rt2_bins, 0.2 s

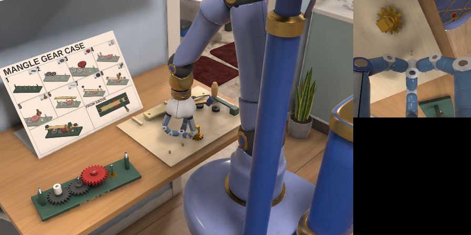R 373 -20 53, 0 0 -100, -51 86 0, 15, tips 0 -15 131, 14 7 131, -14 7 131. Base. Camera -393 658 843, 62 -53 -58, -66 -75 -1

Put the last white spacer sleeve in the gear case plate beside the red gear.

0 129 136 139 128 128 128 254 128 128 128 128 128 128 128 128 128 128 128 128
